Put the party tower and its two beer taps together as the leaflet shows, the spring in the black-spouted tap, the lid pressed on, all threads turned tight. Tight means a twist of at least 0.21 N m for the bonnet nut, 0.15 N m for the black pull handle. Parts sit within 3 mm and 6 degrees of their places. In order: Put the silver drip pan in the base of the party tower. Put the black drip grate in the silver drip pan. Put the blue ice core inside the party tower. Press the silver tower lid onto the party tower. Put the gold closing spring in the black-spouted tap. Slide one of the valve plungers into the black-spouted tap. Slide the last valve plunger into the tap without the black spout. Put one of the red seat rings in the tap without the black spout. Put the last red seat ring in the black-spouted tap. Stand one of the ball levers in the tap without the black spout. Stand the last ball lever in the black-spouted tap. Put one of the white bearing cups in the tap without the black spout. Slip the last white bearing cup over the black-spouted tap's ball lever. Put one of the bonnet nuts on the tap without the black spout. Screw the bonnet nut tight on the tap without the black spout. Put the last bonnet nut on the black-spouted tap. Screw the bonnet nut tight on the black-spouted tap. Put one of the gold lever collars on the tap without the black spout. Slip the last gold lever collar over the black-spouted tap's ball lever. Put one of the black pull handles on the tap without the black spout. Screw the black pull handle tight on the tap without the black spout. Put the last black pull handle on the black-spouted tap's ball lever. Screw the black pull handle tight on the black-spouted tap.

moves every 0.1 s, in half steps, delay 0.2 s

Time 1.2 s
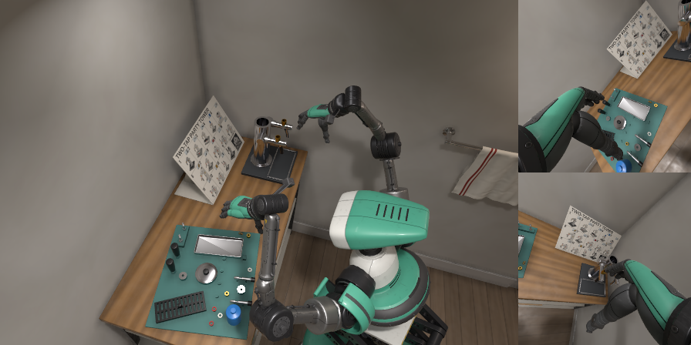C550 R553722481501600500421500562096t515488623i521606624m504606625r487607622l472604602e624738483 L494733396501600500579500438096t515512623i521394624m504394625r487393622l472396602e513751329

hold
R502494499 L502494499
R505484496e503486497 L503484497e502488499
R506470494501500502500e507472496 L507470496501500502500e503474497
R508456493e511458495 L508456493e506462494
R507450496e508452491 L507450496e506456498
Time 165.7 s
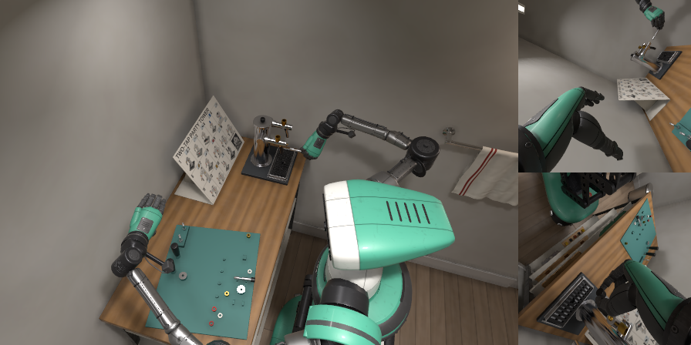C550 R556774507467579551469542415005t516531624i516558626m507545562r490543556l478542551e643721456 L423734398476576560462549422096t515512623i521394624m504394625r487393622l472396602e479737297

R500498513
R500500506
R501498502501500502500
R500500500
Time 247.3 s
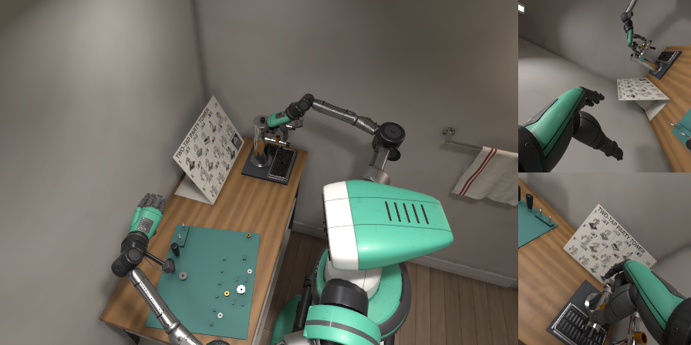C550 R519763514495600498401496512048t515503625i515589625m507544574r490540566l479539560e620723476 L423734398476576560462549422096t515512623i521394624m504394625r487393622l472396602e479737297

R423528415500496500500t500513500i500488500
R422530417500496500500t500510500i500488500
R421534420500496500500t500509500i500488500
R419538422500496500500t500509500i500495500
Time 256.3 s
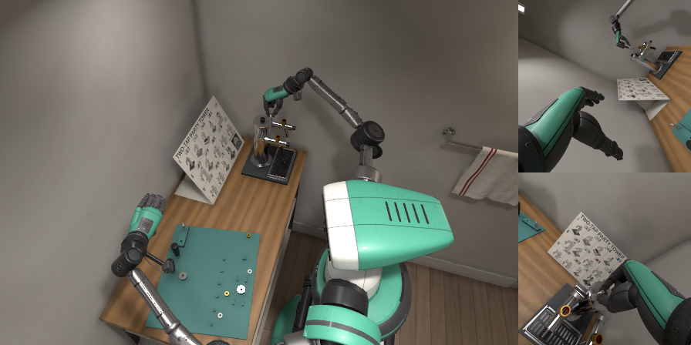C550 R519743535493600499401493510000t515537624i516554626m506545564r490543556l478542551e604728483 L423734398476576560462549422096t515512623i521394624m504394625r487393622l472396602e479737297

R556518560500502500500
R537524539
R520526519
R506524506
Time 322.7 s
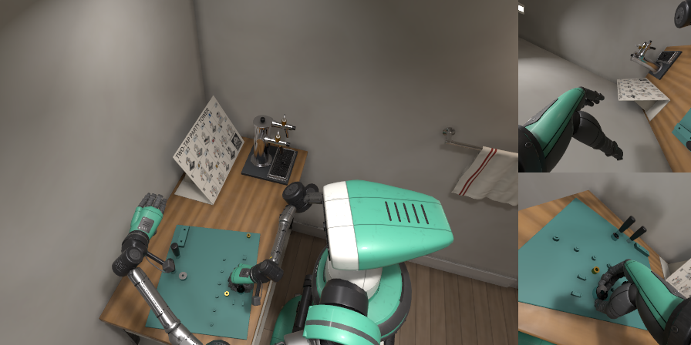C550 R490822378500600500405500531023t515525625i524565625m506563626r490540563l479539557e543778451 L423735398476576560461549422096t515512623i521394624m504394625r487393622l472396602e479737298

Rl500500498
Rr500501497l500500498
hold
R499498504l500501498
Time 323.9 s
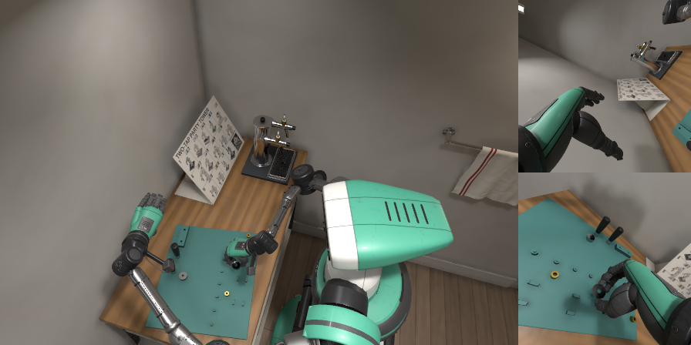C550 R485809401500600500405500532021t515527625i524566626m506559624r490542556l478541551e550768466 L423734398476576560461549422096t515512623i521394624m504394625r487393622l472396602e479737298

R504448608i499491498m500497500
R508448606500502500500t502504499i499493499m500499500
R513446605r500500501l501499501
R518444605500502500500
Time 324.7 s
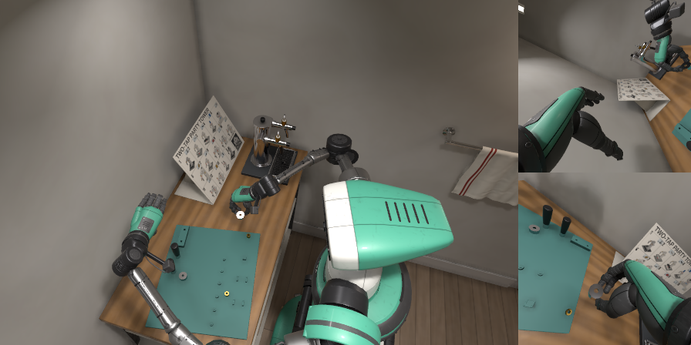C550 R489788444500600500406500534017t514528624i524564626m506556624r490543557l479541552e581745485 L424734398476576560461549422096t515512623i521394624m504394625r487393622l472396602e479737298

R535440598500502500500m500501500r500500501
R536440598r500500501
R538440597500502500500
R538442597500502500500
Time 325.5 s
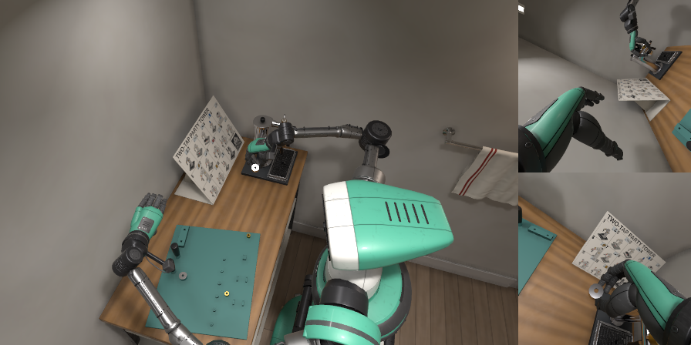C550 R503765484500600500408500538018t515528625i524564626m506557624r490542558l479541552e610725481 L423735398476576560461549422096t515512623i521394624m504394625r487393622l472396602e479737298

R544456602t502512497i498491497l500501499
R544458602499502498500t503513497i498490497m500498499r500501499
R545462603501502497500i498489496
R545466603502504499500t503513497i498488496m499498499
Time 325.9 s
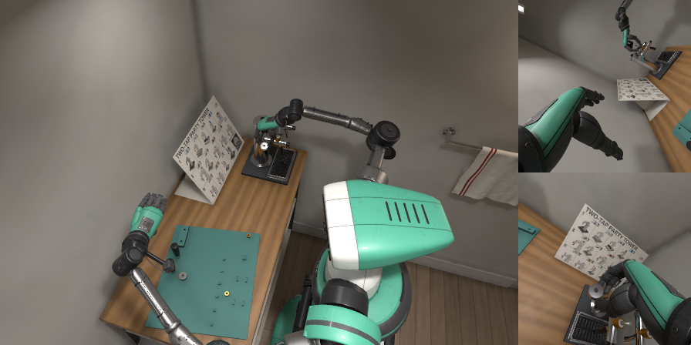C550 R512755505500600500408500539016t515529624i524565626m506555623r490543557l478542551e616723479 L424734398476576560461549422096t515512623i521394624m504394625r487393622l472396602e479737298

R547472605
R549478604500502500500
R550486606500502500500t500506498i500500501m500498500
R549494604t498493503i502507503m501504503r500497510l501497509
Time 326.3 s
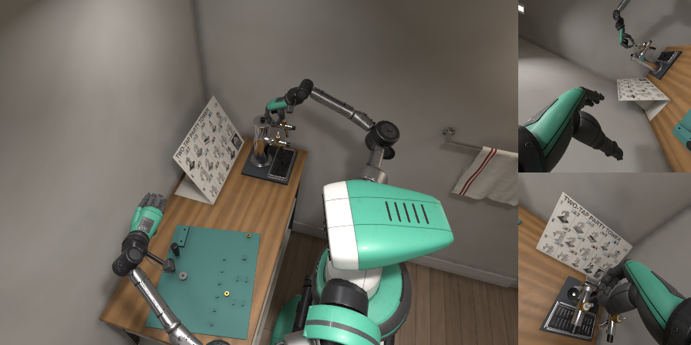C550 R520749524500600500409500541001t517538622i522555623m506553622r490543556l478542551e615723479 L423734398476576560461549422096t515512623i521394624m504394625r487393622l472396602e479737298

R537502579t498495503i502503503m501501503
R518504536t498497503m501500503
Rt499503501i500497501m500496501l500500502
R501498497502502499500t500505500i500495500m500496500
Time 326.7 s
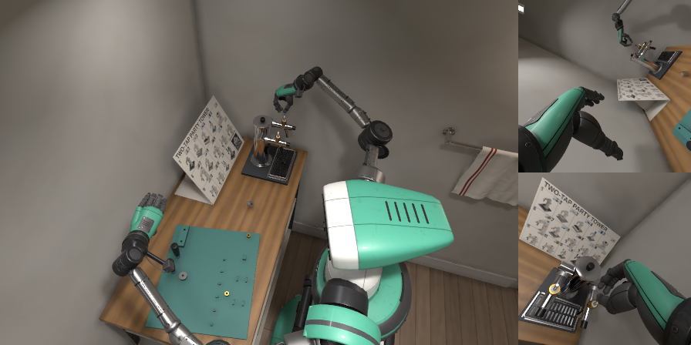C550 R530748545500600499409500541005t515536624i524558625m506555625r490540565l479539559e610725481 L424735398476576560461549422096t515512623i521394624m504394625r487393622l472396602e479737298

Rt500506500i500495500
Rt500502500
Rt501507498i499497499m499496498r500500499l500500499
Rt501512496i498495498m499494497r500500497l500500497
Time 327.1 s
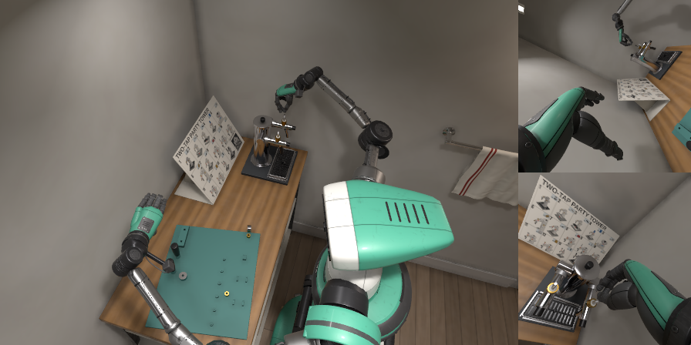C550 R531748545500600500409500542000t515541625i524553626m507551626r490540566l479539560e610725481 L424734398476576560461549422096t515512623i521394624m504394625r487393622l472396602e479737298

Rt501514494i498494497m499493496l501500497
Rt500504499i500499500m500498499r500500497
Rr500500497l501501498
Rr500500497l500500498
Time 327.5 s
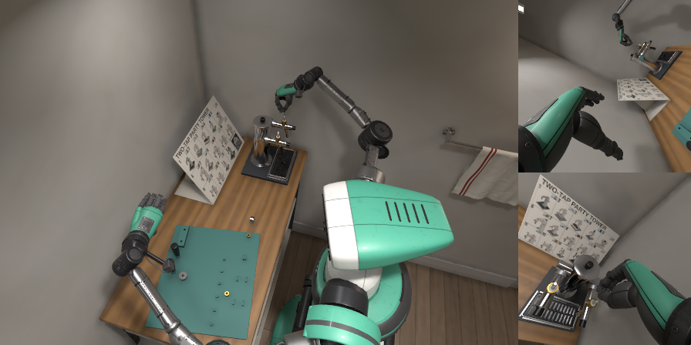C550 R530748545500600500409500542000t515544624i523552625m506550625r490540564l479539557e610725481 L423734398476576560461549422096t515512623i521394624m504394625r487393622l472396602e479737298

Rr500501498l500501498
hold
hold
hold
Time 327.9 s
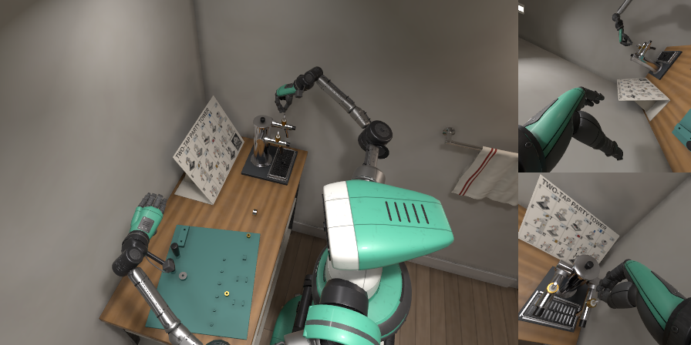C550 R530748545500600500409500542000t515543624i524552626m506550625r490541561l479540555e610725481 L424734398476576560461549422096t515512623i521394624m504394625r487393622l472396602e479737298

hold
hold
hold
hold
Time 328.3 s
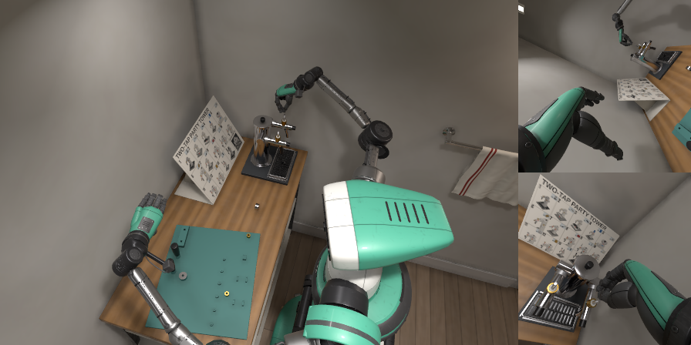C550 R530748545500600500409500542000t515543624i524552626m506550625r490541560l479540554e610725481 L424734398476576560461549422096t515512623i521394624m504394625r487393622l472396602e479737298

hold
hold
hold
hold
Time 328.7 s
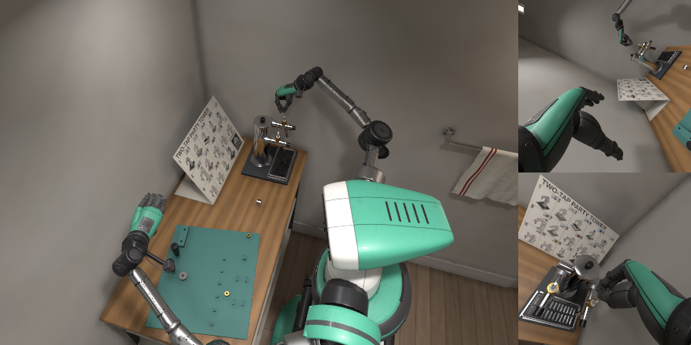C550 R530748545500600500409500542000t515543624i524552626m506550625r490541560l479540554e610725481 L424734398476576560461549422096t515512623i521394624m504394625r487393622l472396602e479737298

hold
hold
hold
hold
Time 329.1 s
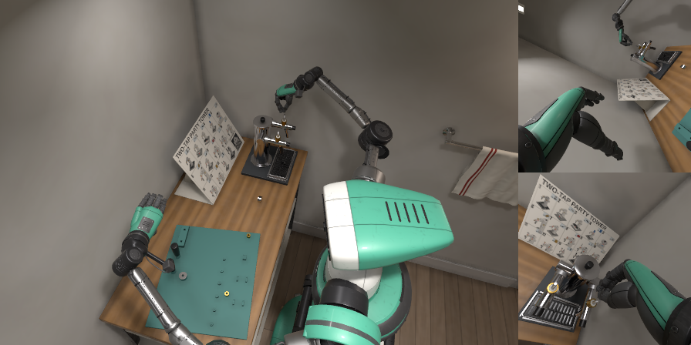C550 R530748545500600500409500542000t515543624i524552626m506550625r490541560l479540554e610725481 L424734398476576560461549422096t515512623i521394624m504394625r487393622l472396602e479737298

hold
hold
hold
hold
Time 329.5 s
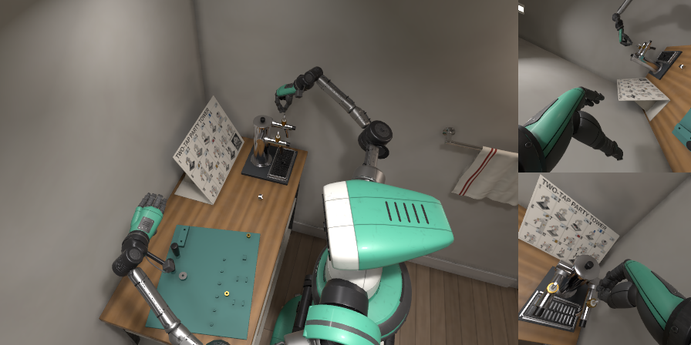C550 R530748545500600500409500542000t515543624i524552626m506550625r490541560l479540554e610725481 L424734398476576560461549422096t515512623i521394624m504394625r487393622l472396602e479737298

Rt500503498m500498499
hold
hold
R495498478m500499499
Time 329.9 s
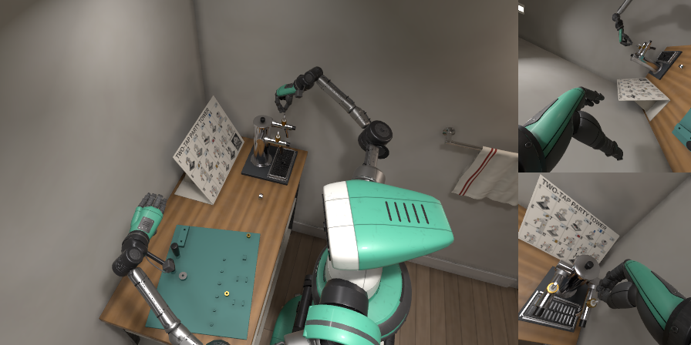C550 R530748545500600500409500542000t515543624i524552626m506550625r490541560l479540554e610725481 L424734398476576560461549422096t515512623i521394624m504394625r487393622l472396602e479737298

R488500455500498500500t500498500i500504500m500504500r500500501l500500501
R481508431500496500500t500486501i502514501m500515501r500500502l500499503
R475518413500496500500t500477501i501519501m500519501r499500504l500499504
R471534406500496500500t500478501i500519500m500521500l500499504
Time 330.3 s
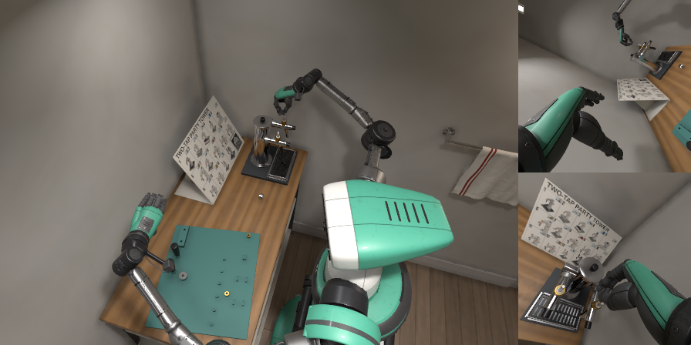C550 R529748539500600500409500541000t515541624i523554625m506552625r490541561l479540555e612724480 L423734398476576560461549422096t515512623i521394624m504394625r487393622l472396602e479737298

R472546408498496501500i499512499r500500502l500500502
R472560417498494501500r500500502l500500501
R474568422
R474578430500496500500r500499501
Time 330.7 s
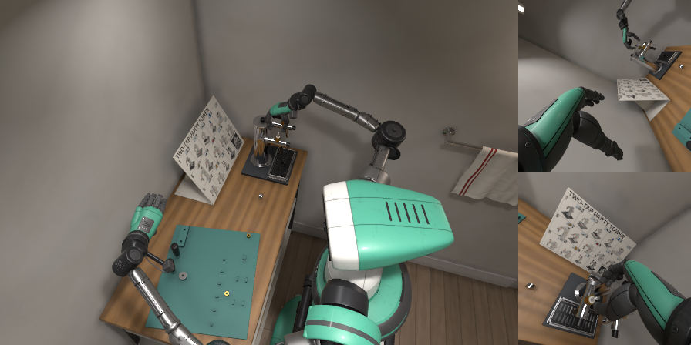C550 R523756521500600500408500538041t515519625i524574626m506575625r490541565l479539559e620721476 L424734398476576560461549422096t515512623i521394624m504394625r487393622l472396602e479737298

R476582436500496500500
R478588442500494500500
R478590448
R479594452498496501500
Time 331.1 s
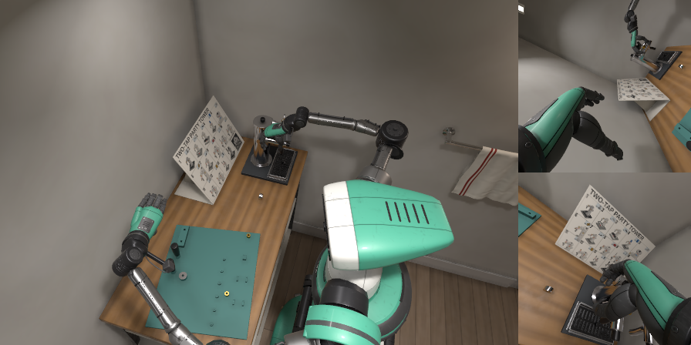C550 R518772506500600500407500536043t515517625i524575625m506576625r490540566l478539559e622719475 L424734398476576560461549422096t515512623i521394624m504394625r487393622l472396602e479737298

R480596454498494501500
R477596453501494502500
R477592453501496502500
R476586455500496500500
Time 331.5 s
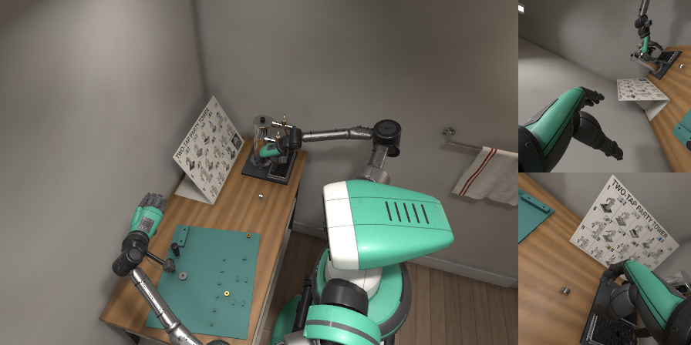C550 R514789498500600499406501533043t515517625i524575625m506576625r490540566l478539559e618721477 L424734398476576560461549422096t515512623i521394624m504394625r487393622l472396602e479737298

R474578458500496500500
R479556467
R485534479
R493516490
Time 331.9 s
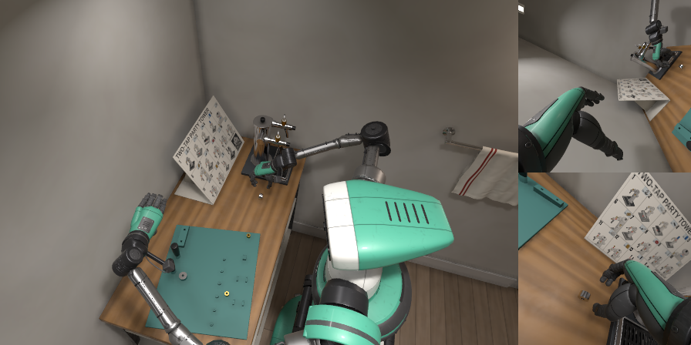C550 R508809487500600499404500530043t515517625i524575625m506576625r490540566l478539559e611726481 L423734398476576560461549422096t515512623i521394624m504394625r487393622l472396602e479737298

R496508495500498500500
R499502496
hold
hold
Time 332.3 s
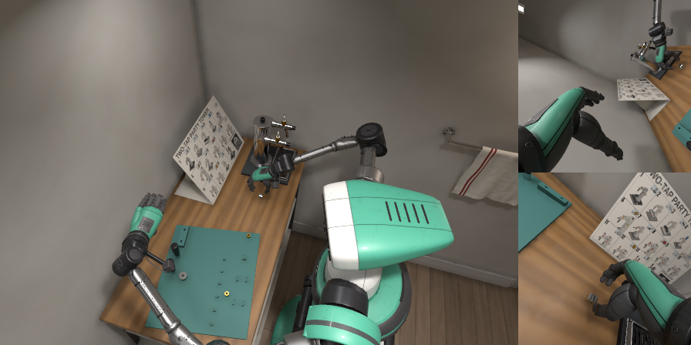C550 R507812485500600499404500529043t515517625i524575625m506576625r490540566l478539559e608729482 L424734398476576560461549422096t515512623i521394624m504394625r487393622l472396602e479737298

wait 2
R499512503
R499528503
R499536503
R499534503
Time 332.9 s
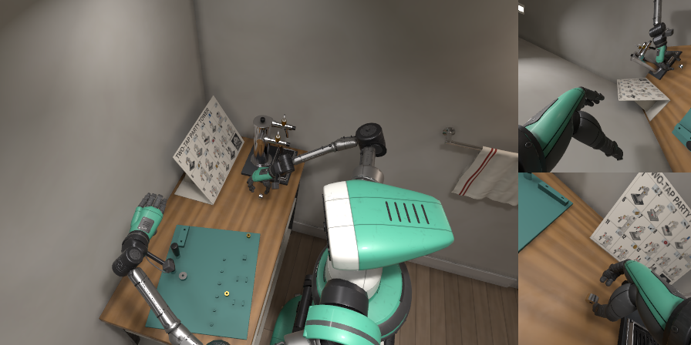C550 R507813485500600500404500529043t515517625i524575625m506576625r490540566l478539559e607729482 L424734398476576560461549422096t515512623i521394624m504394625r487393622l472396602e479737298

R496526501
R496518501
R494508502
R492502502
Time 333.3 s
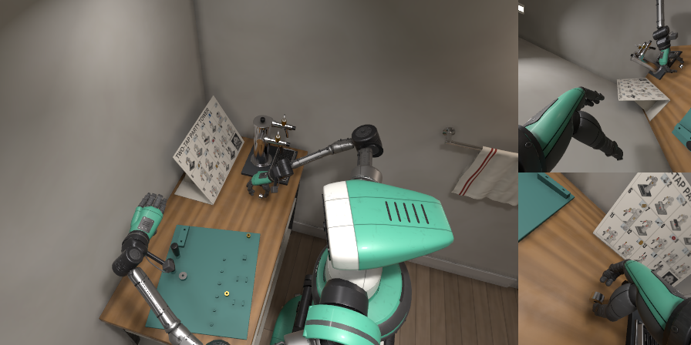C550 R506820486500600499404500529043t515517625i524575625m506576625r490540566l478539559e605732483 L423735398476576560461549422096t515512623i521394624m504394625r487393622l472396602e479737298

R490496503
R489492504
R487490504
R484492503
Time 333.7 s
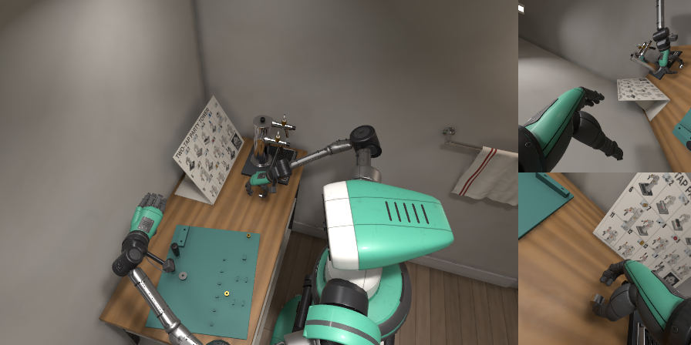C550 R505821486500600499404500529043t515517625i524575625m506576625r490540566l478539559e603733484 L424734398476576560461549422096t515512623i521394624m504394625r487393622l472396602e479737298

R485494505
R485494505
R485496505
R489498504
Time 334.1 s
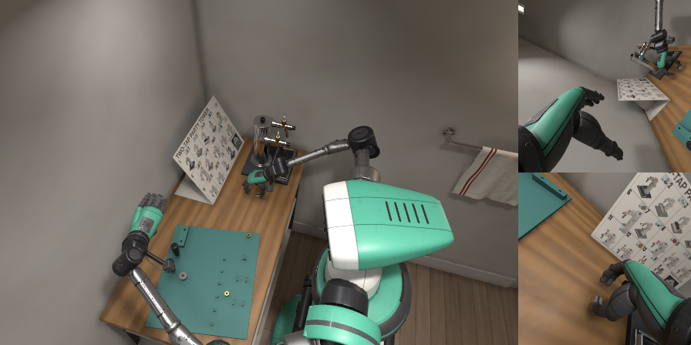C550 R502820487500600499404500529043t515517625i524575625m506576625r490540566l478539559e602735484 L424734398476576560461549422096t515512623i521394624m504394625r487393622l472396602e479737298

R506494500
R525490494
R529492493
R521496494
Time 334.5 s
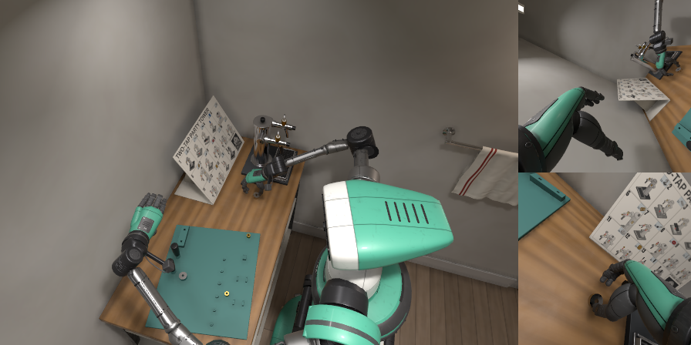C550 R501819488500600500404500529043t515517625i524575625m506576625r490540566l478539559e601735484 L423735398476576560462549422096t515512623i521394624m504394625r487393622l472396602e479737298

R510500497
hold
hold
hold
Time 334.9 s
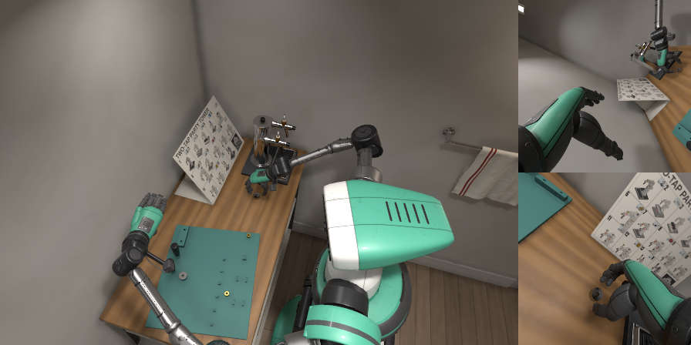C550 R504818487500600500404500529043t515517625i524575625m506576625r490540566l478539559e604732483 L424734398476576560461549422096t515512623i521394624m504394625r487393622l472396602e479737298

R500498500
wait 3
R497510503
R494522508
R496528508
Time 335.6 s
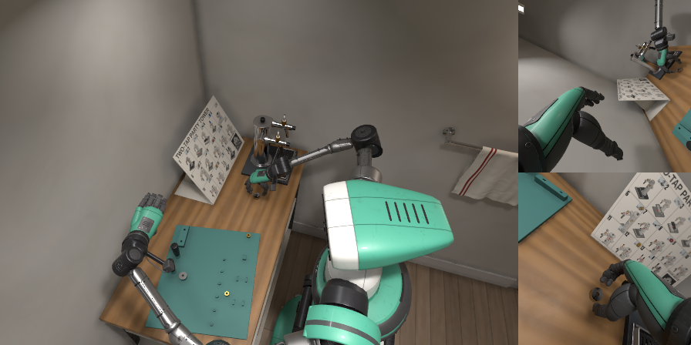C550 R504818487500600500404500529043t515517625i524575625m506576625r490540566l478539559e604732483 L423734398476576560461549422096t515512623i521394624m504394625r487393622l472396602e479737298

R497526505
R500524500
R500520500
hold
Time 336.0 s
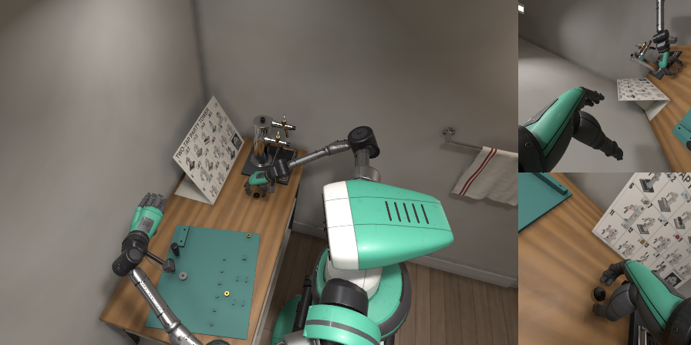C550 R503824488500600499404500529043t515517625i524575625m506576625r490540566l478539559e602735484 L423735398476576560461549422096t515512623i521394624m504394625r487393622l472396602e479737298

hold
R500500500
hold
Rt500504499i500497500m500497500
Rt500506499i500495500m500495500
Rt500506500i500495500m500495500
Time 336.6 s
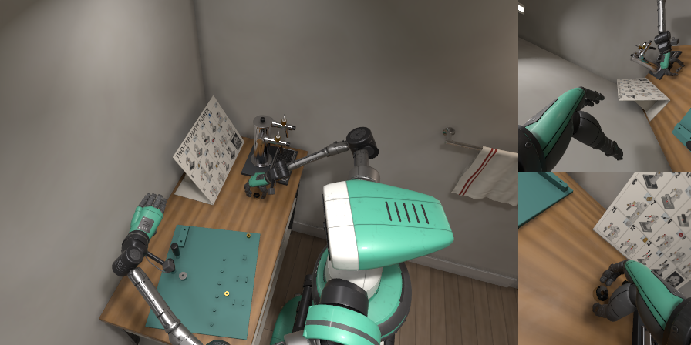C550 R503826488500600500404500529043t515517625i524575625m506576625r490540566l478539559e601736484 L423734398476576560461549422096t515512623i521394624m504394625r487393622l472396602e479737298

Ri500495500m500495500
Rt500503500i500495500m500495500
Rt500505500i500495500m500495500
Rt500505500i500495500m500495500
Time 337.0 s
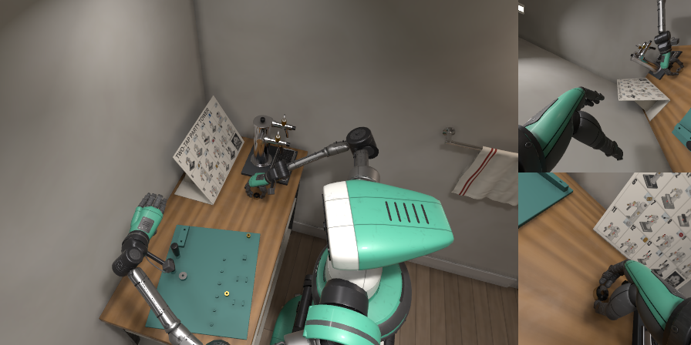C550 R503826488500600499404500529032t515523625i524570625m506570625r490540566l478539559e601736484 L423734398476576560461549422096t515512623i521394624m504394625r487393622l472396602e479737298

Rt500501500i500495500m500495500
Rt500499500i499500500m500495500
Rt500507498i499497499m500498499
Rt501516496i499495498m500497498r500501498l501500498
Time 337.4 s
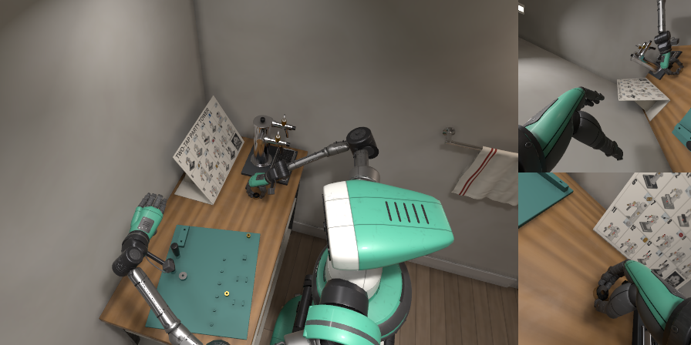C550 R503826488500600499404500529026t515525625i524566626m506566625r490540566l478539559e601736484 L424734398476576560461549422096t515512623i521394624m504394625r487393622l472396602e479737298

Rt502523493i499491497m500494496r500500497
R500496500t502522494i499490497m500492496l501500497
R500486500t502520494m499491496r500500497
R500474500r500500497l501500498
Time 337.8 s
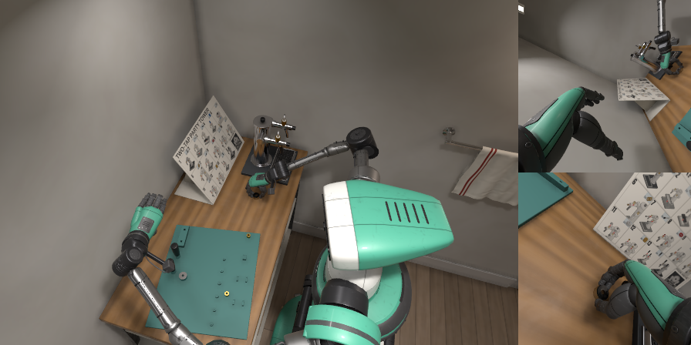C550 R503826488500600500404500529023t515527624i524565625m506565625r490540564l479539558e601736484 L424734398476576560461549422096t515512623i521394624m504394625r487393622l472396602e479737298

R502470499i498489497l500500498
R502472499m500491497r500500497l500500498
R500482500
Rr500501497l500501498
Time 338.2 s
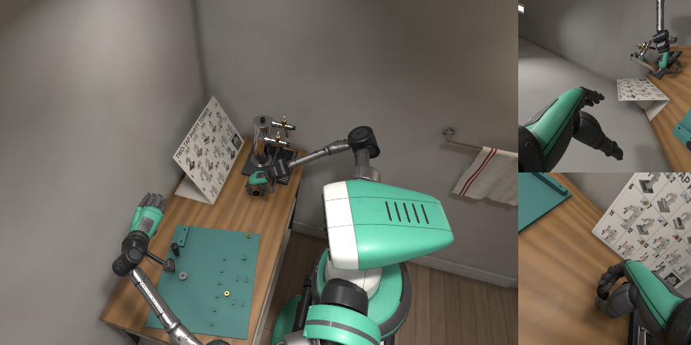C550 R503822488500600499404500529022t515527624i524565625m506564625r490540561l479539555e602734484 L423734398476576560461549422096t515512623i521394624m504394625r487393622l472396602e479737298

hold
hold
R505476509r500501498l500501498
R510450520500502500500
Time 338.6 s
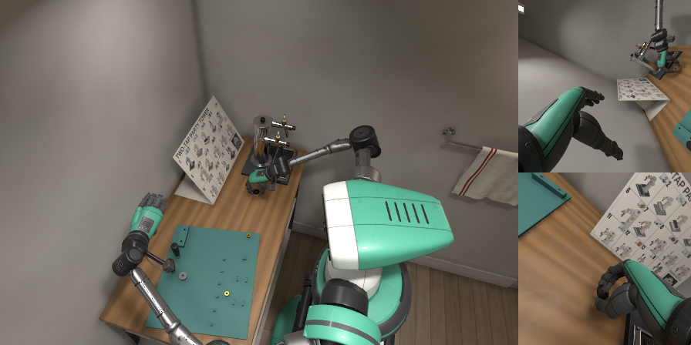C550 R503820488500600500404500529022t515527624i524565625m506564625r490541558l479540553e603734484 L423735398476576560461549422096t515512623i521394624m504394625r487393622l472396602e479737298

R516422533
R521406540500504500500r499502499l500501500e542470487
R522396545500504500500
R523394547500504500500
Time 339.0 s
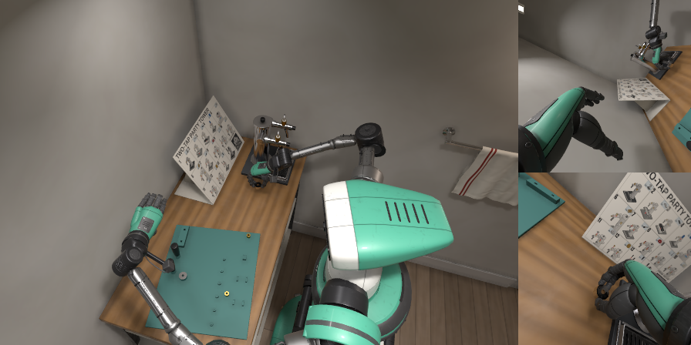C550 R505811492500600500404500530022t515527624i524565625m506564625r490541556l478541551e607730483 L423735398476576560461549422096t515512623i521394624m504394625r487393622l472396602e479737298

R525396549500504500500
R524394549500504500500
R524394551500506500500
R524396551
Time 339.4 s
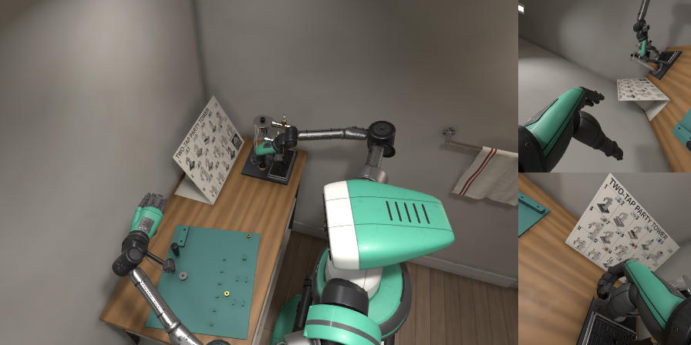C550 R510787502499600500406499533022t515527624i524565625m506564625r490543556l478542551e615724479 L423735398476576560461549422096t515512623i521394624m504394625r487393622l472396602e479737298

R525398553499504498500
R525398555499504498500
R529404560500506500500
R533412567500506500500
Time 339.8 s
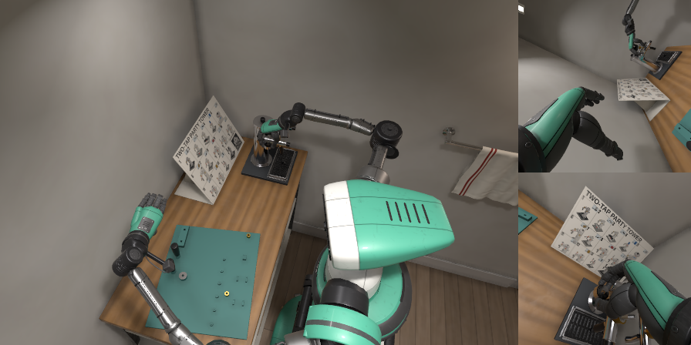C550 R515766513500600500407500536022t515527624i524565625m506564625r490543556l478542551e618722477 L424734398476576560461549422096t515512623i521394624m504394625r487393622l472396602e479737298

R539424578e478514511
R542438588500504500500
R547464597500504500500
R548486600500506500500
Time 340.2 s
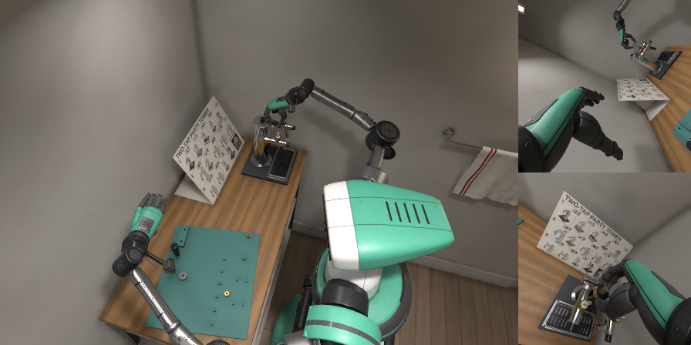C550 R522750526500600500408500538022t515527624i524565625m506564625r490543556l478542551e616723479 L424734398476576560461549422096t515512623i521394624m504394625r487393622l472396602e479737298

R544512587
R533526567502504499500
R520532538
R507530515
